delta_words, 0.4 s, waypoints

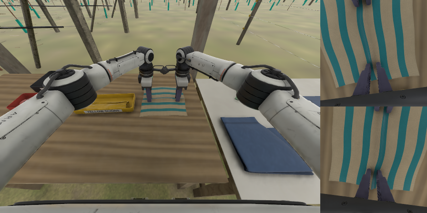R 106 457 469, 0 100 0, 0 0 100, 16. L -65 457 466, 0 100 0, 0 0 -100, 17. Base. Head 0 49. Camera 470, 0 75 66, 100 0 0

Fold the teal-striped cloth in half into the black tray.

R down 2 tipaway 0 close 4 L left 1 down 3 near 1 tipaway 1 close 4 B500500500 E500500
